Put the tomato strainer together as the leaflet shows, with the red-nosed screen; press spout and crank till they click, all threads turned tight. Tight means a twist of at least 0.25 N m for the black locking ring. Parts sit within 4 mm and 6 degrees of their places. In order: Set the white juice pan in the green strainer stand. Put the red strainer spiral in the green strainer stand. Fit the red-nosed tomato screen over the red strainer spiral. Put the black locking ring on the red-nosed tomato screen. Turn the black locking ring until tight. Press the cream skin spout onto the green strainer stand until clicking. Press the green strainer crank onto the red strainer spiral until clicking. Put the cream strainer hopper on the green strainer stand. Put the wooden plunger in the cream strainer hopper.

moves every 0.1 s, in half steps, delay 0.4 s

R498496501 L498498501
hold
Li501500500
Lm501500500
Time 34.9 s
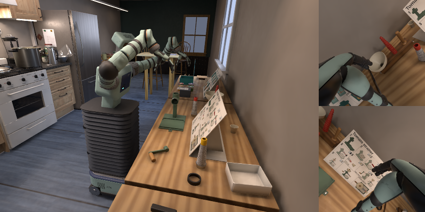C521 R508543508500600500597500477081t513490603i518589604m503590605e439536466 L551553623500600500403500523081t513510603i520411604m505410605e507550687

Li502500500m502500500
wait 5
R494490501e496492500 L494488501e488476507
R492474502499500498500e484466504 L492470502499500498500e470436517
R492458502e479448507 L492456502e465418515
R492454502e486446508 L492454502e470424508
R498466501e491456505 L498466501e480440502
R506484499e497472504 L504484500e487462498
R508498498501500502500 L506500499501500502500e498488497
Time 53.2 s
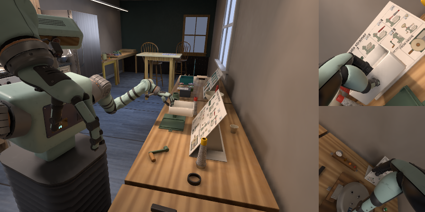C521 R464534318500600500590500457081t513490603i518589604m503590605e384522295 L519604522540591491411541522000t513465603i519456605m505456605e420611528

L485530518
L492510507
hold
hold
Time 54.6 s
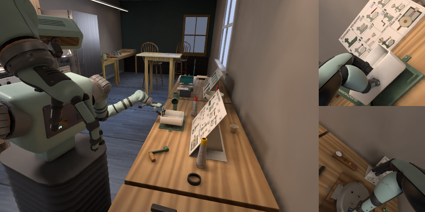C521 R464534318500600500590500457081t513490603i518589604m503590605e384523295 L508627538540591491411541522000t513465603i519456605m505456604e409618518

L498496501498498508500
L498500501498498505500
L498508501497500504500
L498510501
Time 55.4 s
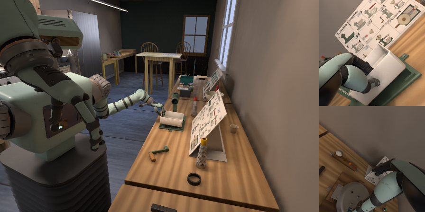C521 R464534318500600500590500457081t513490603i518589604m503590605e384523295 L508629538532594489408534520000t513465603i519456605m505456604e409615521

L506500506500500496500
L502502503502500495500
L498504501504500495500
L498508501504500495500
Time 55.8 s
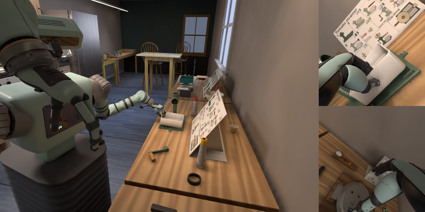C521 R464534318500600500590500457081t513490603i518589604m503590605e384523295 L509631539533594489408535521000t513465603i519456605m505456604e411616521

L498508501502500495500
L497504499
L495500498501498497500
hold
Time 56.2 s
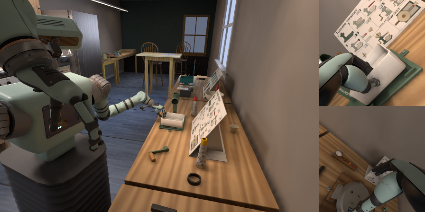C521 R463534318500600500590500457081t513490603i518589604m503590605e384523295 L510632539535593490409537522000t513465603i519456605m505456604e411618519

hold
hold
L497496499t503474486i497516492m499517489
Lt501491497i499506498m500506497
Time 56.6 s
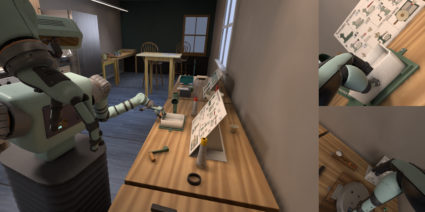C521 R464534318500600500590500457081t513490603i518589604m503590605e384523295 L509634539537592491410538522000t513465603i519456605m505456604e410619517

Lt500501500i500499500m500499500
L498496501t500501500i500499500m500499500
Lt500501499i500498499m500498499
Lt500501499i500498499m500498499
Lt500505500i500494500m500494500
Lt500510501i500490501m500491501
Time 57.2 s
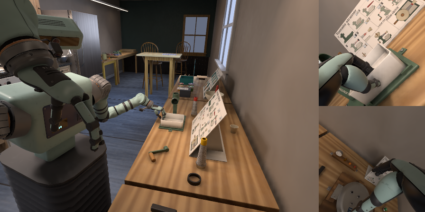C521 R464534318500600500590500457081t513490603i518589604m503590605e384523295 L509634539538592492410539521000t513467604i519455605m505455605e410619517

Lt500509501i500492501
Lt500505500i501496500
Lt500502500i501499500
hold
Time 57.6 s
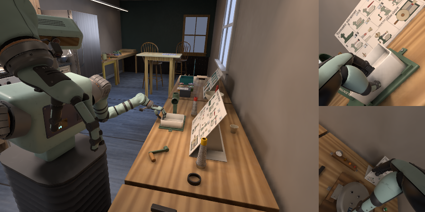C521 R464534318500600500590500457081t513490603i518589604m503590605e384523295 L509634539538592492410539521004t513469603i519453604m505453604e410619517

hold
L497490499
L497478499e503496505
L500462500e502490512
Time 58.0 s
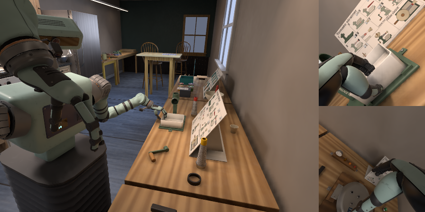C521 R464534318500600500590500457081t513490603i518589604m503590605e384523295 L509634539538592492410539521021t513477604i520444605m505444605e410619517

L500450500e501484522
L497450499
L497458499
L498476501
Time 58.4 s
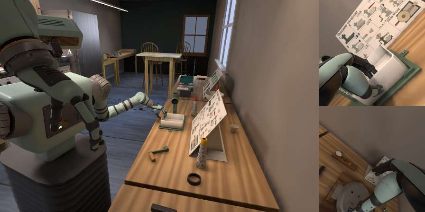C521 R464534318500600500590500457081t513490603i518589604m503590605e384523295 L509631539538592491410539521021t513478604i520444605m505444605e410619518

L498490501
hold
hold
hold
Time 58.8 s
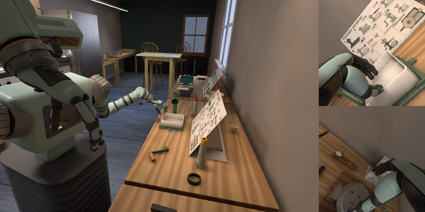C521 R464534318500600500590500457081t513490603i518589604m503590605e384523295 L509621539538592492410539521021t513478604i520444605m505444605e410615522

hold
hold
L498500501
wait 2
L497496499
hold
R498488501
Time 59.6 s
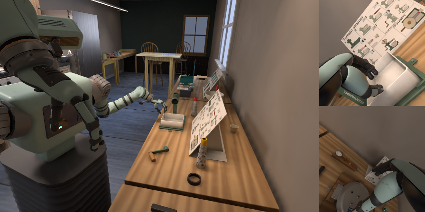C521 R464534318500600500590500457081t513490603i518589604m503590605e384523295 L509621539538592492410539521021t513478604i520444605m505444605e410615523

R501468506
R517458522500494504500
R542460550499482514500
R554478564497470523500
R552504563491458526500
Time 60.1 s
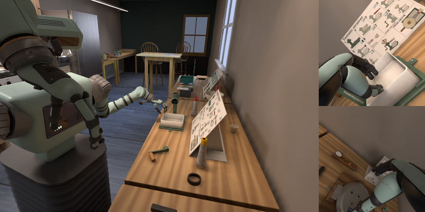C521 R464533318500600500590500457081t513490603i518589604m503590605e384522295 L509621539538592492410539521021t513478604i520444605m505444605e410615523

R534524548491450517500
R512536530496446500500
R494542510502446483500
R479540496510452469500
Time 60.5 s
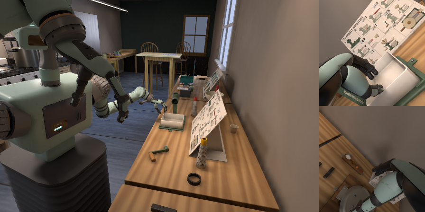C521 R473526329486599497595512473081t513490603i518589604m503590605e399516301 L509621539538592492410539521021t513478604i520444605m505444605e410615523

R472540486519456464500e440592447
R466540480523460464500e421596450
R463540475526466465500e408590463 Le501500502
R460538474525470467500e406584475
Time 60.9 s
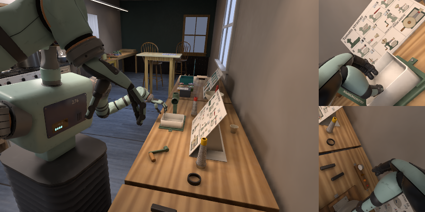C521 R476535334493599490599508513081t513490603i518589604m503590605e405524300 L509622539538592491410539521021t513478604i520444605m505444605e409614523

R457538473524474473500
R456544474524478477500
R450554473520482482500
R442570471514486488500e422586512
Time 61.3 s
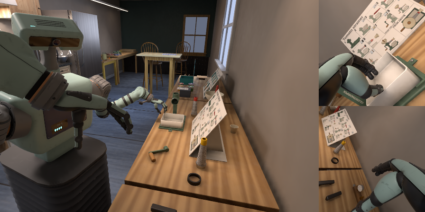C521 R471543331518598506591481537081t513490603i518589604m503590605e388544289 L509621539538592491410539521021t513478604i520444605m505444605e409615523

R439584477508492493500e427592521
R439594486e433586528
R449584495
R466560501
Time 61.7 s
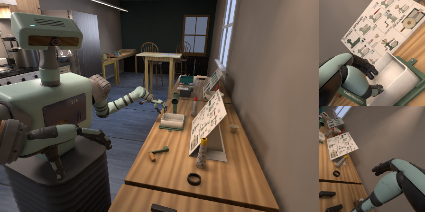C521 R460555325535589528576455547081t513490603i518589604m503590605e369561288 L509621539538592491410539521021t513478604i520444605m505444605e409614523

R481534504
R492514502
hold
hold
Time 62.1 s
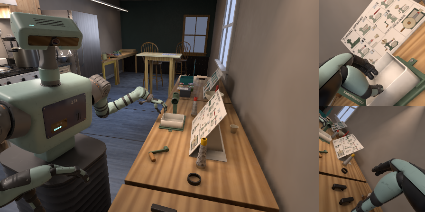C521 R449574322537588531574452547081t513490603i518589604m503590605e354580294 L509621539538592491410539521021t513478604i520444605m505444605e410614523

hold
R498496501
hold
R498494501
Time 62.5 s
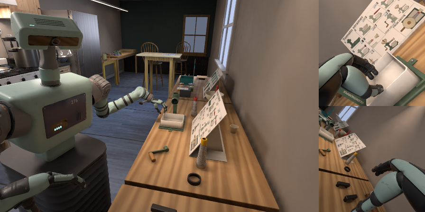C521 R447578322536588531574453548081t513490603i518589604m503590605e352583296 L509621539538592491410539521021t513478604i520444605m505444605e410614523

hold
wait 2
R498500501 L498500501e481476522
R498510501e491494496 L498510501e456432560
R498516501e488494495 L498516501e454414569
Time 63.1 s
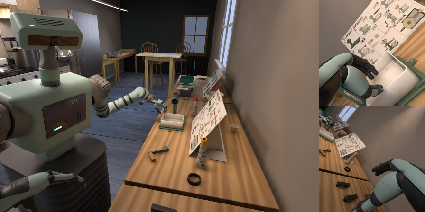C521 R447577322536588531574453548081t513490603i518589604m503590605e352583296 L509621539538592492410539521021t513478604i520444605m505444605e410614523

R497510502e494498497 L498512501e470420553
R498498501 L498500501e485446531
Le495476512
hold
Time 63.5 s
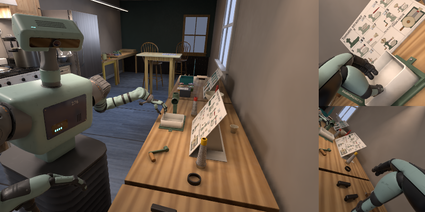C521 R448579322535588531574453548081t513490603i518589604m503590605e351582295 L509623539538592492410538521021t513478604i520444605m505444605e405607529

hold
hold
B500502500
B498509502
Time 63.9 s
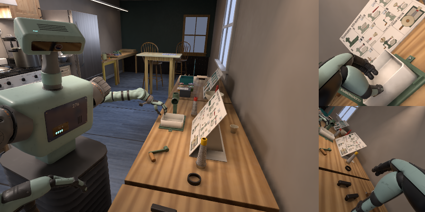C521 R447580322536588531574453548081t513490603i518589604m503590605e350582295 L509624539538592492410539521021t513478604i520444605m505444605e401595537

B496518505
R499494510 B494527507
B492536508
B490543510
B488550512
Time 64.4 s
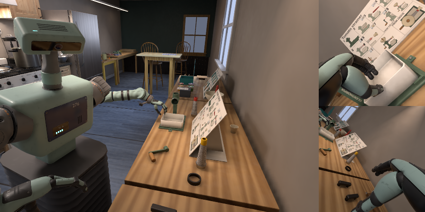C521 R448580323536588531574453548081t513490603i518589604m503590605e351582296 L509624539538592492410539521021t513478604i520444605m505444605e401595539

B487556513
B486560514
B486563515
B485565516
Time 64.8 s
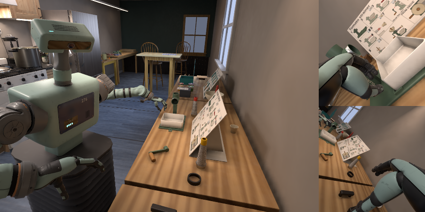C521 R454580341535588532573453550081t513490603i518589604m503590605e358582311 L509624559538592493410539519021t513478604i520444605m505444605e401595554

B485565516
B485564515
B486562514
B487557513
